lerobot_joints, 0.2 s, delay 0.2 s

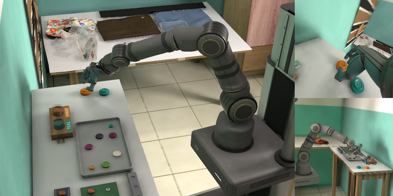R joints 11 18 -25 100 -20 22 80, 506 -313 33, 49 4 -87, 7 -100 0, 21, tips 14 16 91, 14 63 91, 5 36 62. Torso joints 332. Base. Camera 758 931 847, -30 -76 -57, -93 37 0
{"j1.pos": 11.4, "j2.pos": 17.5, "j3.pos": -24.7, "j4.pos": 99.5, "j5.pos": -20.2, "j6.pos": 22.4, "j7.pos": 79.6, "grip.pos": 26, "thumb_x.pos": 14.2, "thumb_y.pos": 16.1, "thumb_z.pos": 90.9, "index_x.pos": 13.8, "index_y.pos": 62.6, "index_z.pos": 91.2, "middle_x.pos": 5.3, "middle_y.pos": 36.4, "middle_z.pos": 62.0, "t1.pos": 331.8, "forward.pos": 0.0, "left.pos": 0.0, "turn_left.pos": 0.0}

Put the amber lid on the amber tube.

{"j1.pos": 12.9, "j2.pos": 21.0, "j3.pos": -24.8, "j4.pos": 99.4, "j5.pos": -19.3, "j6.pos": 18.8, "j7.pos": 79.0, "grip.pos": 26, "thumb_x.pos": 14.1, "thumb_y.pos": 16.1, "thumb_z.pos": 90.9, "index_x.pos": 13.8, "index_y.pos": 62.7, "index_z.pos": 91.1, "middle_x.pos": 5.4, "middle_y.pos": 36.4, "middle_z.pos": 62.1, "t1.pos": 331.8, "forward.pos": 0.0, "left.pos": 0.0, "turn_left.pos": 0.0}
